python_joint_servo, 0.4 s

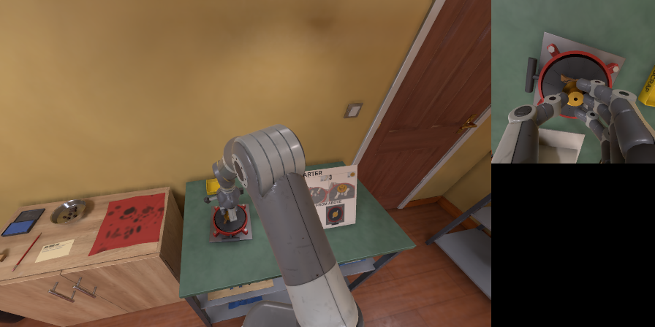R joints -40 37 -7 103 -6 47 -8, 515 310 93, 1 0 -100, 90 44 0, 24, tips 0 -20 174, 30 14 175, 0 27 178, -30 14 175. Torso joints 794. Base. Camera 23 168 851, 74 11 -66, 14 -99 0
arm.servo_j([-0.697, 0.653, -0.122, 1.789, -0.106, 0.817, -0.148])
arm.gripper.move(0.024)
arm.move_thumb(0.000, -0.020, 0.174)
arm.move_index(0.030, 0.014, 0.175)
arm.move_middle(0.000, 0.027, 0.178)
arm.move_ring(-0.030, 0.014, 0.175)
torso.move(0.794)
base.move(0.000, 0.000, 0.000)

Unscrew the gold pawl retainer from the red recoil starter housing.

arm.servo_j([-0.518, 0.657, 0.100, 1.774, -0.313, 0.838, -0.869])
arm.gripper.move(0.009)
arm.move_thumb(0.000, -0.009, 0.170)
arm.move_index(0.030, 0.015, 0.175)
arm.move_middle(0.000, 0.012, 0.174)
arm.move_ring(-0.030, 0.015, 0.175)
